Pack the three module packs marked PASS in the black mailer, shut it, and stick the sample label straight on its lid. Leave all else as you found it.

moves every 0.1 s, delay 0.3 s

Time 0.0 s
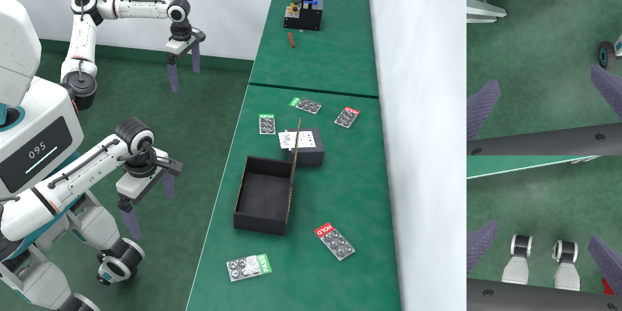C546 R448705397500600500453500412128e393648346 L454715551500600500453500412128e379651559

hold
R500498500 L500498500
R500491500e500491500 L500491500e500491500
R500483500e500482500 L500483500e500482500
R500477500e500478500 L500477500e500478500
R500474500e500477501 L500474500e500478500
R500475500e500477501 L500476500e500478500
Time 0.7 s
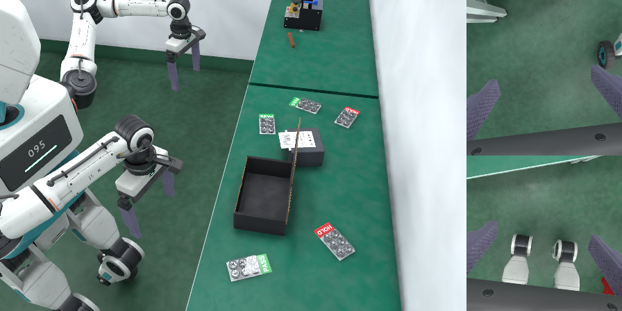C546 R448701397500600500453500412128e393644346 L454710551500600500453500412128e379647559

R500478500e500478500 L500478500e500479500
R500480500e500479500 L500479500e500479500
R500481500e500480500 L500480500e500479500
R500484500e500482499 L500485500e500480500
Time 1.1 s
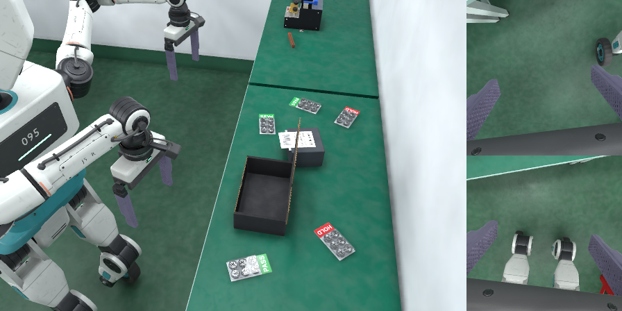C546 R448690397500600500453500412128e393633347 L454699551500600500453500412128e379637559

R500492500e500489498 L500492500e500487500
hold
hold
hold
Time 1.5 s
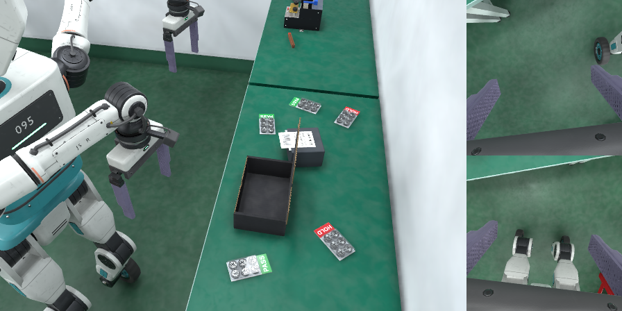C546 R448683397500600500453500412128e393626346 L454693551500600500453500412128e379629559

hold
R500499500
L500500500 B500500503
B500500509
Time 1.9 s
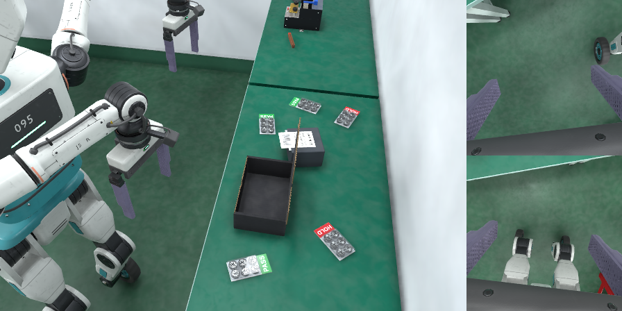C546 R448683397500600500453500412128e393626346 L454693551500600500453500412128e379630559

B500500517
B500500525
L499500501 B500500532
B500500539
R500500501 B500500546
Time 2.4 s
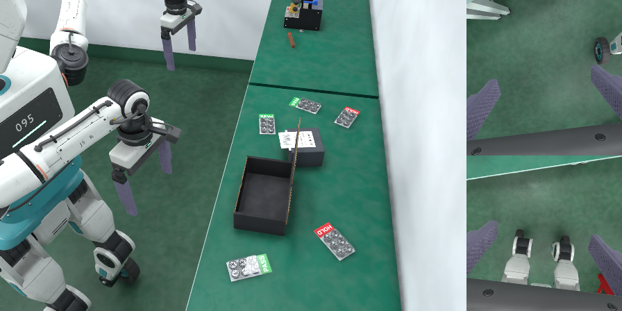C546 R449683401500600500456500410128e398626349 L450693555500600500457500410128e373629560

B500500553
B500500559
B500500564
L499500501 B500500569
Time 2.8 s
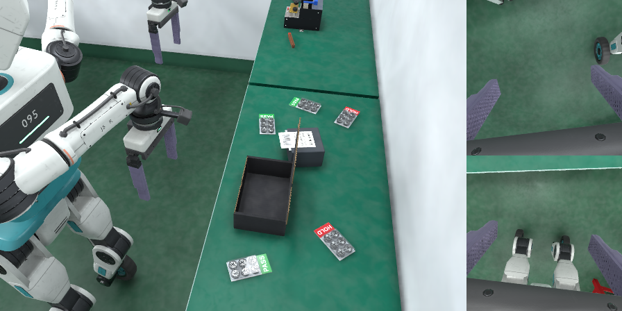C546 R453683414500600500468500405128e410626357 L433693568500600500468500405128e356629563

B500500573
B500500576
B500500579
R500500501 B500500581
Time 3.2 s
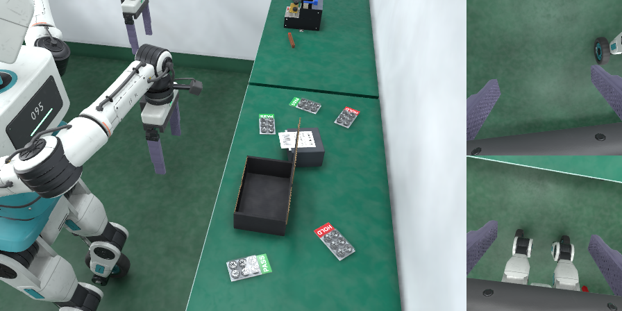C546 R456683437500600500488500401128e425626372 L405693583500600500488500401128e329630562

B500500581
B500500581
B500500581
B500500580
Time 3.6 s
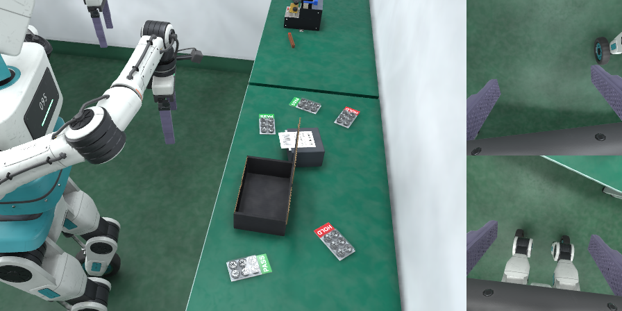C546 R452683467500600500516500401128e439626394 L363693594500600500516500401128e299630554

B500500577
B500500574
B500500571
B500500566
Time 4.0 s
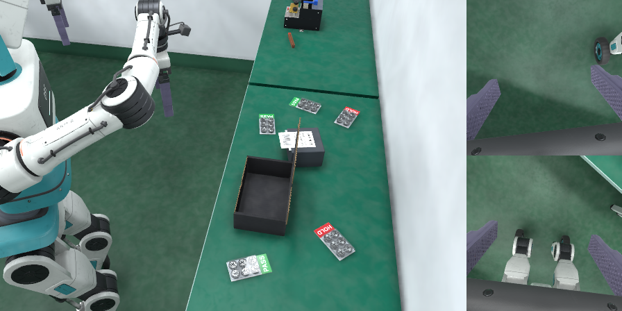C546 R443683490500600500537500407128e447626418 L329693594500600500537500407128e272630539

B500500561
R501500499 B500500556
B500500550
L501500500 B500500543
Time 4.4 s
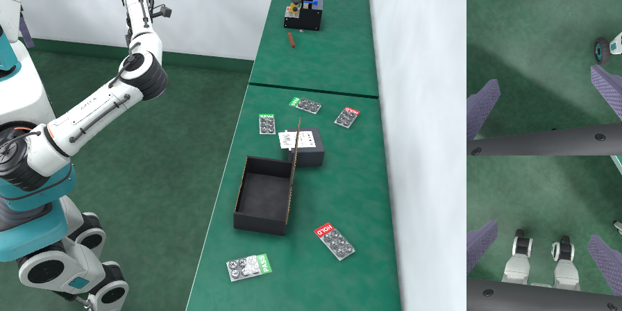C546 R430683509500600500556500417128e449626439 L296693587500600500556500417128e253630522

B500500535
B500500528
L501499500 B500500521
B500500513
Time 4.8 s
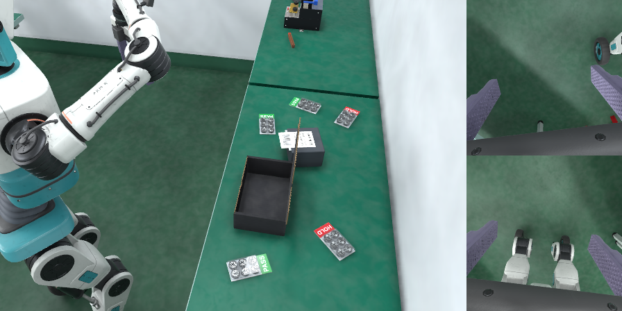C546 R419683520500600500567500426128e448626453 L275693578500600500567500426128e242630508

R501500499 L501500501
B506500500
B518500500
B531500500
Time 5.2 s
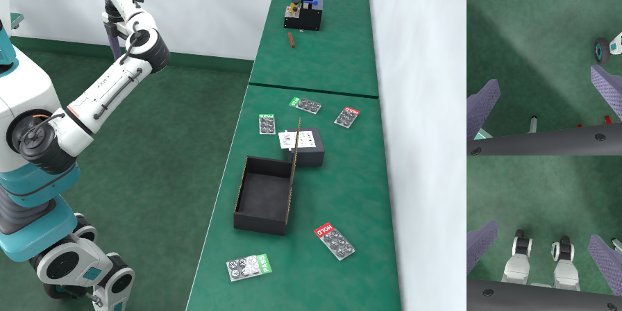C546 R414683524500600500571500430128e447626457 L268693574500600500571500430128e239630504

L502501502 B541500500
B550500500
B557500500
B561500500
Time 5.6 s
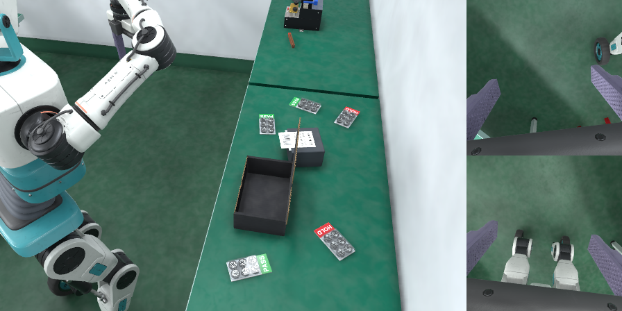C546 R421683531500600500571500430128e456626466 L274693581500600500571500430128e248630513

B562500500
B562500500
B558500500
B552500500
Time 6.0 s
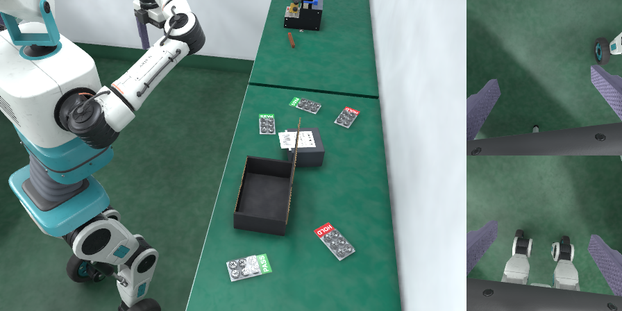C546 R439684549500600500571500430128e474626485 L293693599500600500571500430128e266630532

B544500500
B535500500
B523500500
B511500500
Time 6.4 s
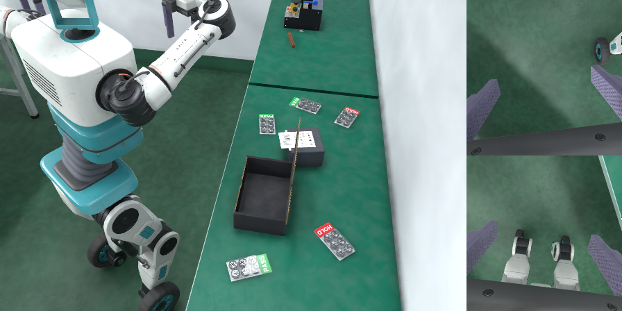C546 R457684567500600500571500430128e491626502 L310693617500600500571500430128e283629549

B502500497
B499500490
R500499500 B499500480
B500500471
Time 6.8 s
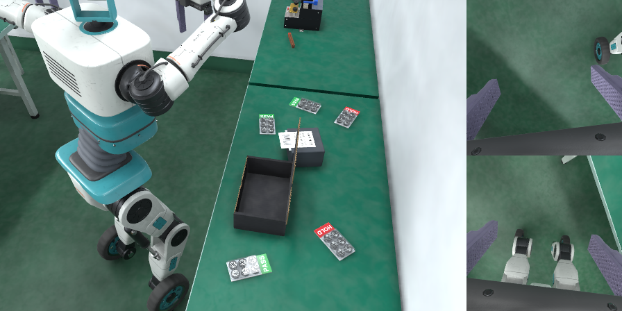C546 R463684573500600500571500430128e495626506 L316693623500600500571500430128e288629554

R501500500 L502500500 B501500462
R501500499 L501500500 B501500454
B501500447
B500500440
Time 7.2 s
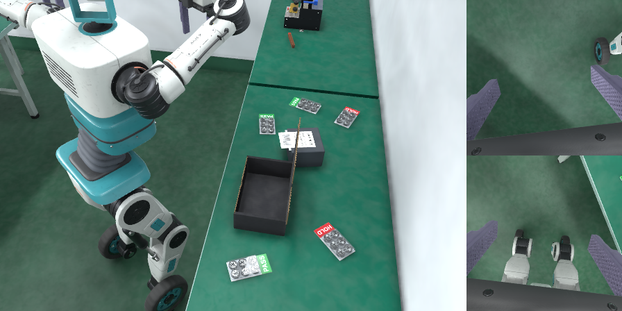C546 R469683567500600500565500424128e496626497 L328693629500600500565500424128e293630562

L501500500 B500500434
B500500429
B500500425
B500500423
